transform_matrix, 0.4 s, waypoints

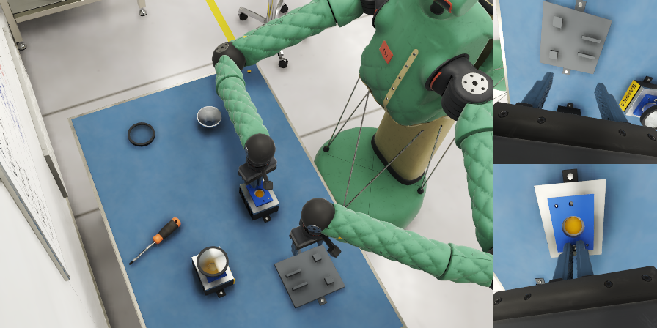R 712 97 77, 0 0 -100, 100 6 0, 8. L 714 383 171, 0 0 -100, 100 -9 0, 67. Base. Camera 1253 829 1766, -28 -41 -87, -87 49 5
right matrix: -0.055 0.998 -0.003 0.712 0.998 0.056 0.005 0.097 0.005 -0.002 -1.000 0.077; gripper: 0.008
left matrix: 0.094 0.996 0.000 0.714 0.996 -0.094 -0.002 0.383 -0.002 0.000 -1.000 0.171; gripper: 0.067
base: 0.000 0.000 0.000

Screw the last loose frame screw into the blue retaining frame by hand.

right matrix: -0.072 0.997 -0.003 0.712 0.997 0.073 0.003 0.097 0.004 -0.003 -1.000 0.079; gripper: 0.019
left matrix: 0.094 0.996 -0.001 0.715 0.996 -0.094 -0.001 0.383 -0.001 -0.001 -1.000 0.171
